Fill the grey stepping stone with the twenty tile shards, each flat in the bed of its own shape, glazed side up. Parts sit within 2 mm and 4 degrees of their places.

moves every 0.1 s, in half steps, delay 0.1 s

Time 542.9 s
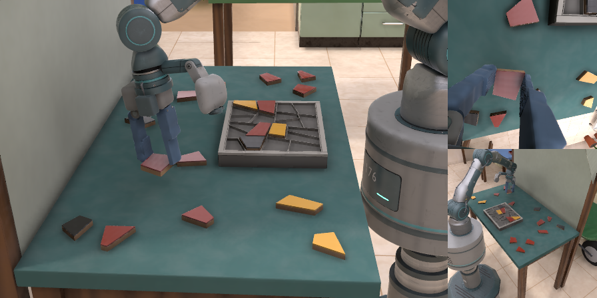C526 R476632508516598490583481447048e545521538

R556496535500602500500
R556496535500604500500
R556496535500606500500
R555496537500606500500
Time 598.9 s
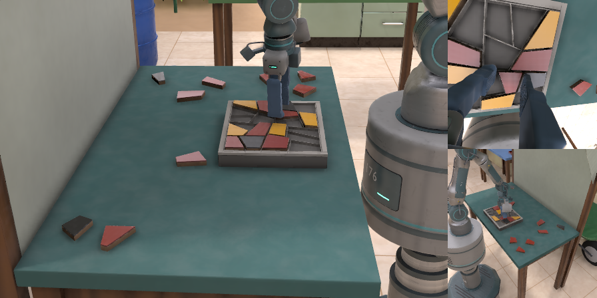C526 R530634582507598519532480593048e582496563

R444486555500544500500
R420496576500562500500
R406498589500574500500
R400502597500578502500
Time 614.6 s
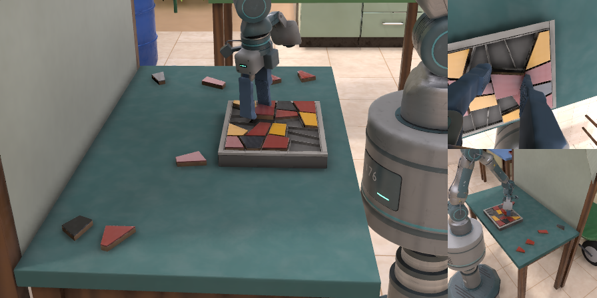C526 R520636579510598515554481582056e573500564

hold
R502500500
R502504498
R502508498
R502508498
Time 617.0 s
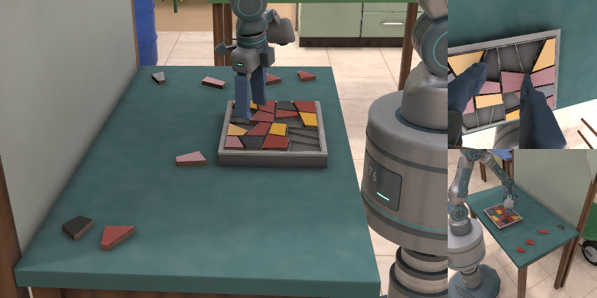C526 R513633572508598517543481588058e570501559

R396504397500444500500
R401514400500446502500
R411524410500450502500
R438530438498466502500
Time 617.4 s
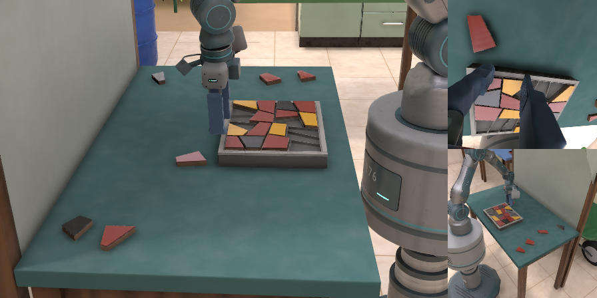C526 R491635552502598521506479598051e558509549

R466532466498480502500
R490528490
R500520498
R502510502
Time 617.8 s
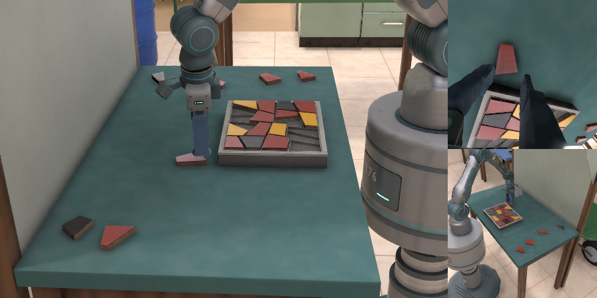C526 R485641545499598521493479598051e553513546

hold
hold
hold
R502498498
R501502494
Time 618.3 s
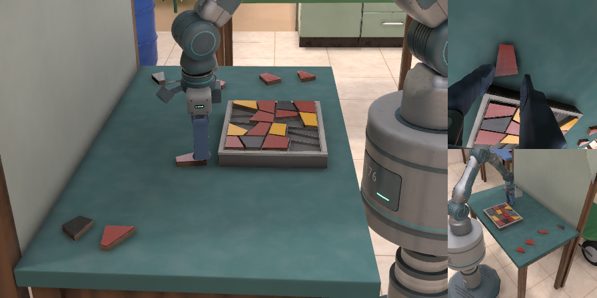C526 R485642545499598520493480598051e552513546

R500504492
R501506494
R502506498
R502508500
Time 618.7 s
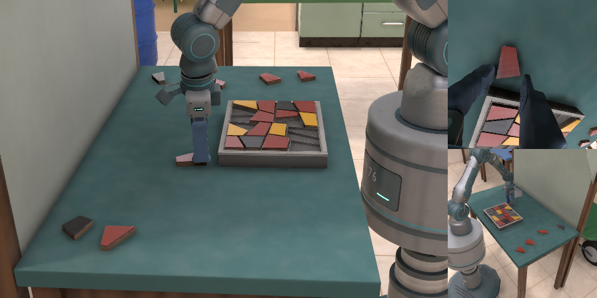C526 R484644544499598520493479598051e551514545

R502508500
R502506500
R502506500
R502504500
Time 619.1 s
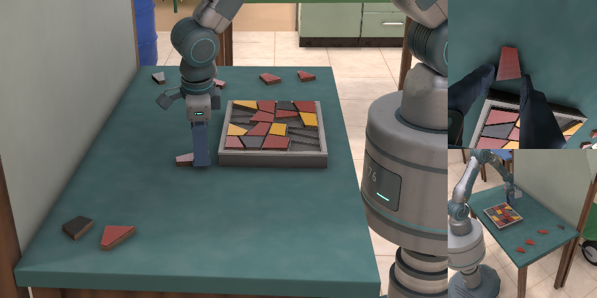C526 R484645544499598520493479598051e550515545

R502502500
hold
R502498500500500500487
hold
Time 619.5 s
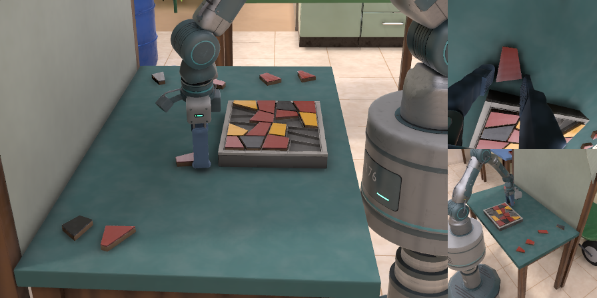C526 R484646544499598520493480598051e550515545

hold
hold
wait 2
R502488502
R502474502
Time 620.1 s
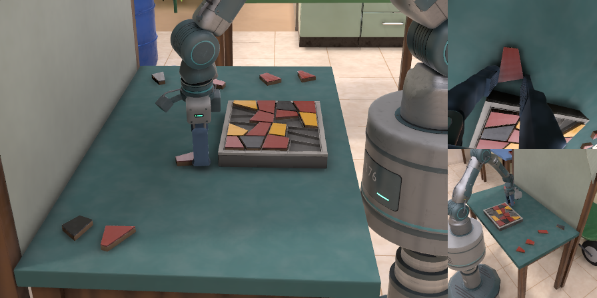C526 R484646544499598521493479598042e550515545

R504458501
R509448502
R529446512500504500500
R554450525500510500500
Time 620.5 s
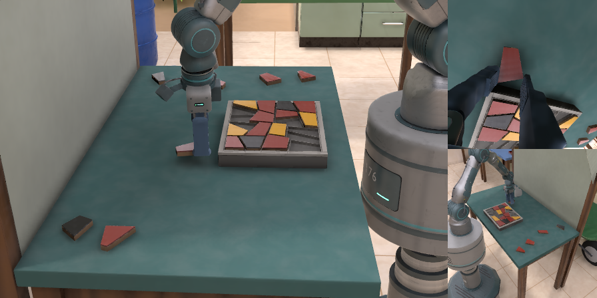C526 R485638544498598520493480598042e557510547

R589466543500516500500
R614482554500520498500
R630492562500524498500
R634496564502526498500
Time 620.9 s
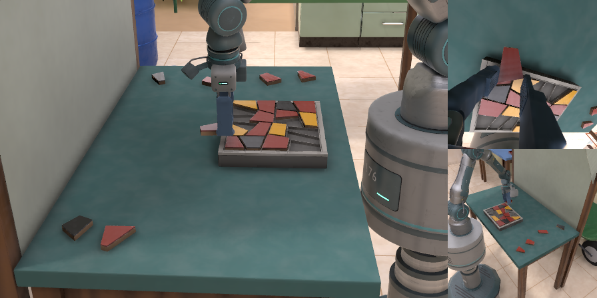C526 R505632553501598520505480598042e572500553

R634498564502524500500
R630502562502524498500
R614508554502520498500
R588512541502516498500
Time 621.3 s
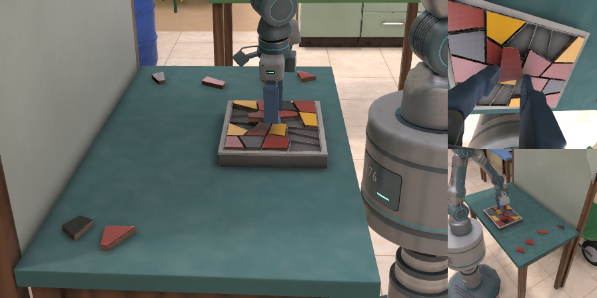C526 R532633567504598519522480596042e588494558

R552512524
R525510511500504500500
hold
hold
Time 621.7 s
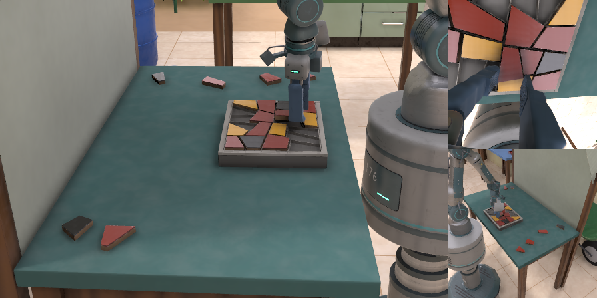C526 R541636571505598519527480594042e590494559

R502498500
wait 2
R502502500
R502508500
R502510502
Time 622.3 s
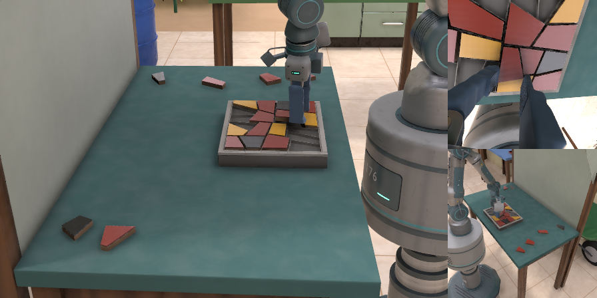C526 R541637571506598519527480594042e589494559

R502508502
R502506500
R502506500
R502504500
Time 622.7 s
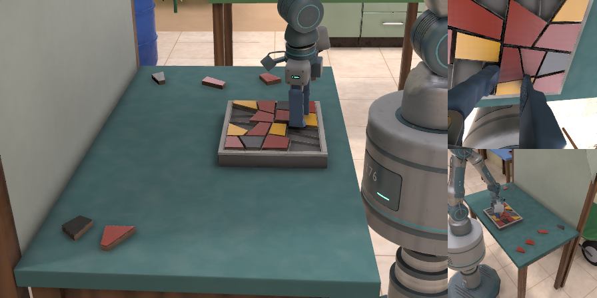C526 R541639571506598519527480594042e587495559

R502502500
hold
hold
R502498500500500500510
R502498500500500500506
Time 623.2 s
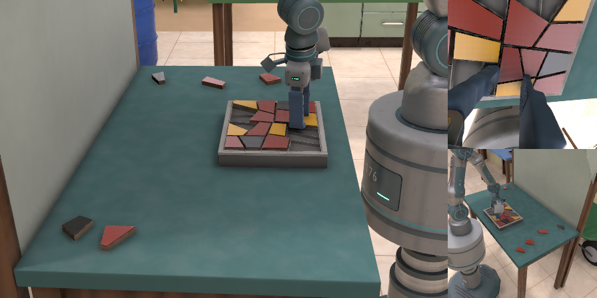C526 R541639571505598519527480594042e586495559

hold
hold
hold
hold
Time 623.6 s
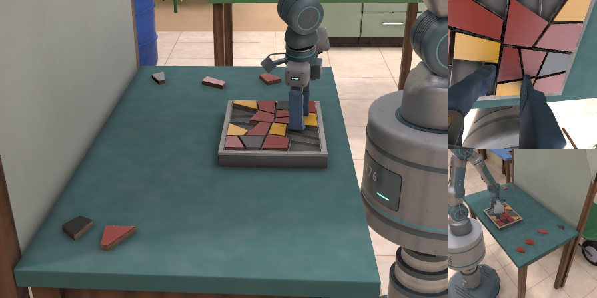C526 R541639571506598519527480594049e586495559

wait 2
R502490500
R502482502500502500500
R504472509500508500500
R507470521500518500520
R511476541500534500500
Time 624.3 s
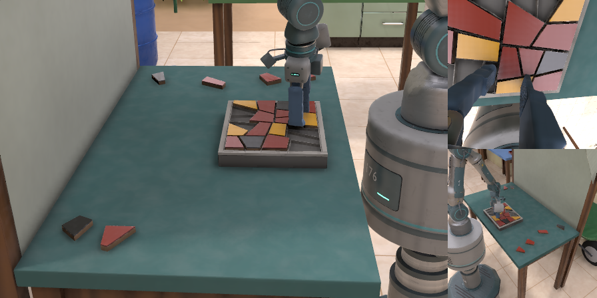C526 R541635573506598519531480593049e591494560

R515486560500550500500
R517494582500568500500
R521498600500582500500
R524500612502594500500
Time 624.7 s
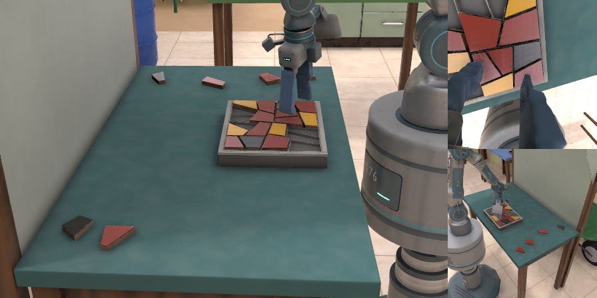C526 R544633586513598514565481573069e591494566

R527498617502598500500
R525498619502600500500
R525498619502600500500
R523498618503600497500
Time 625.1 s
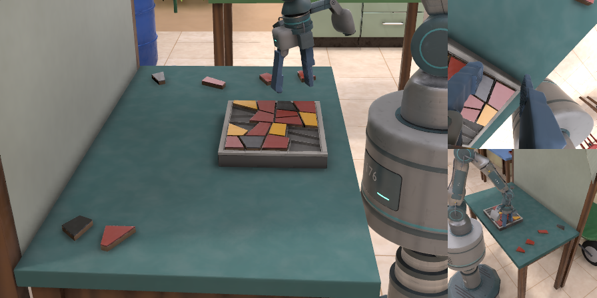C526 R549633611518598501597482513069e587497579

R523500618503600497500
R523502618502598500500
R523506616502596500500
R520514602504586499500
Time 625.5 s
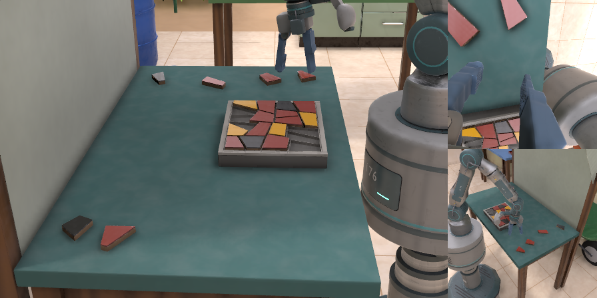C526 R553633635515598489582481446069e586502596

R516526587504574499500
R512534567502556500500
R508536549502540500500
R506528527502522500500
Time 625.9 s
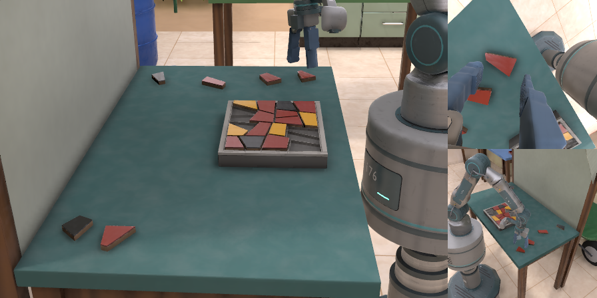C526 R556639652509598483547481414069e585508608

R504518509502510500500
R502508502
hold
hold
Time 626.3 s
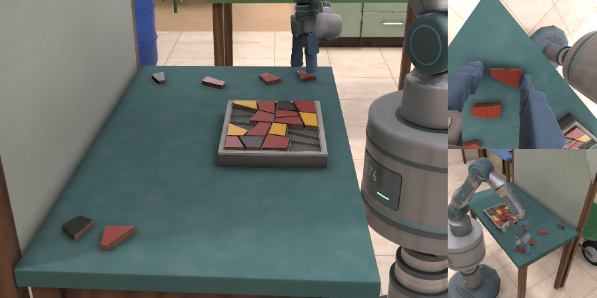C526 R556643655508598483540481410069e584510611

R502498498
hold
hold
R502500498
R502504498500498502500
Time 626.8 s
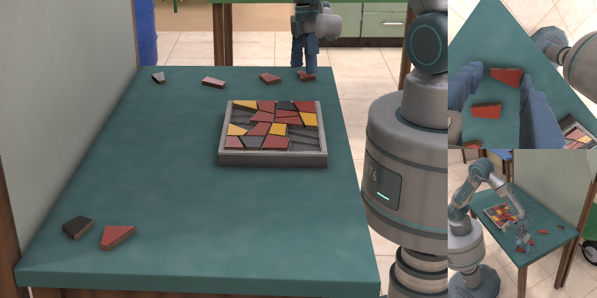C526 R556643655508598483540481410069e584510611

R502506498
R503506497
R503506497
R502506498
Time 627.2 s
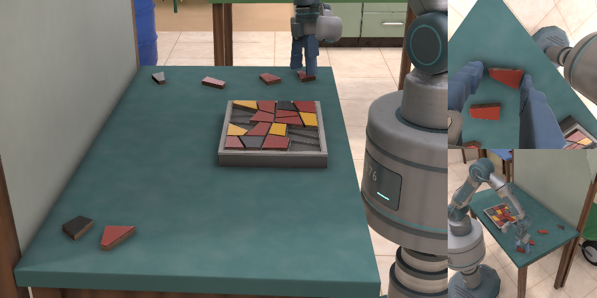C526 R556645655507598483541482411069e584510611

R502506500
R502506500
R502504500
R502502500
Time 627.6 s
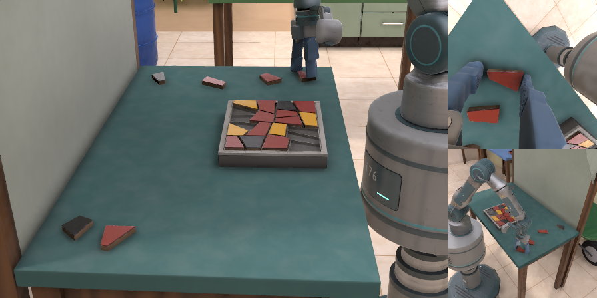C526 R556646655507598483541482411069e583511612

hold
R502500498500500500487
hold
hold
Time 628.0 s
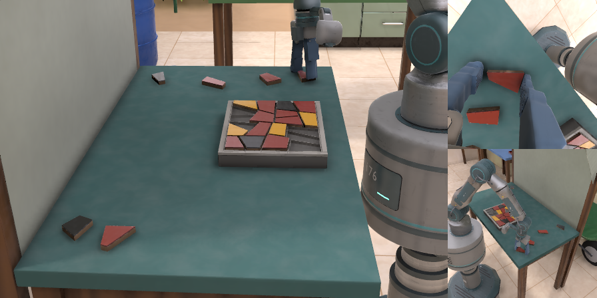C526 R556647655507598483541482411069e583511613

hold
hold
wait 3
R502486498
R498474492500498500500
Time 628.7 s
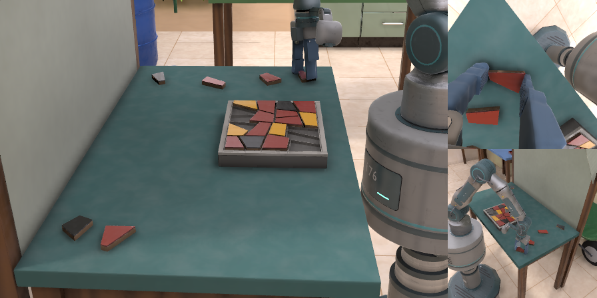C526 R556647655507598483541482411060e583511612

R493458479502494500500
R486448462502492500500
R475444440500488500500
R467450419498484500500
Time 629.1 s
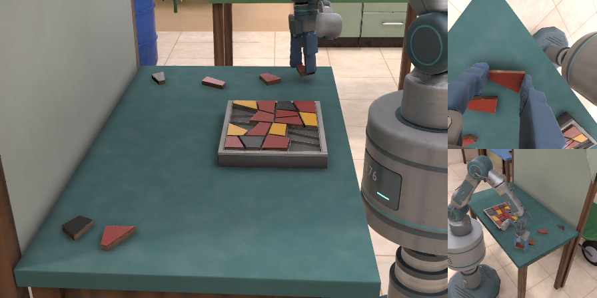C526 R554638649508598485545483412060e585505603

R456466399498478500500
R449482384498476500500
R445492375498474500500
R446496370498474500500
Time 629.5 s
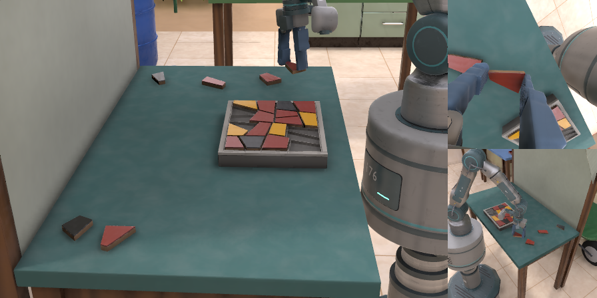C526 R544632628511598486558482421060e583500589

R446498368498474500500
R444498369496472501500
R442498371497472503500
R444498371497474503500
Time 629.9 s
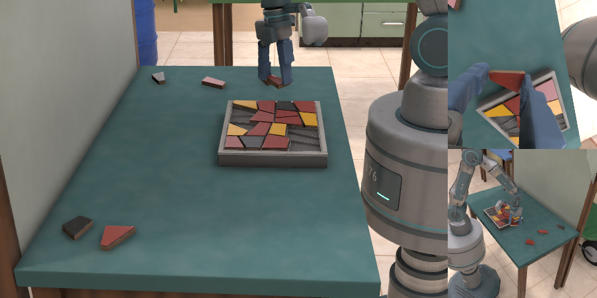C526 R532632601514598489573482434060e579499577

R446498372496474501500
R447498376496474501500
R452502390498478500500
R460502406498482502500
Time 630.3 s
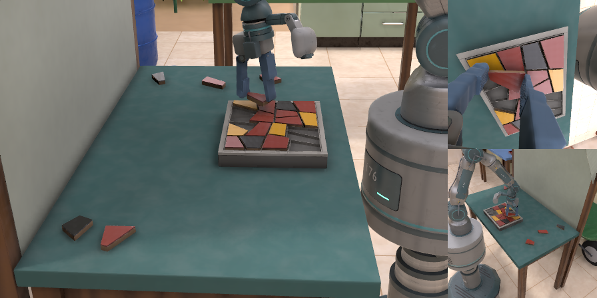C526 R520632575516598491584482449060e573500567

R471508429497486503500
R477512450496490501500
R488514472498494500500
R495512487
